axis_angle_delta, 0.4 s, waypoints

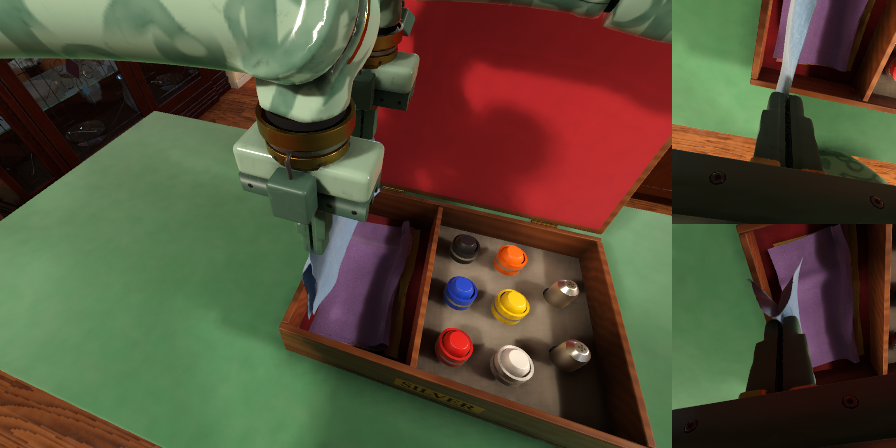R 566 -84 224, 1 -1 -100, -42 -91 0, 2. L 398 -7 226, 2 0 -100, -43 -90 -1, 2. Base. Head -6 49. Camera 187 -8 489, 66 -6 -75, -10 -100 0

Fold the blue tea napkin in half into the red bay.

right position: 0.1 0.0 0.0; rotation: -0.99 0.00 0.12 0.1; gripper: 0.0
left position: 0.0 0.1 0.0; rotation: -0.30 0.95 0.05 0.1; gripper: 0.0
base: 0.0 0.0 0.0
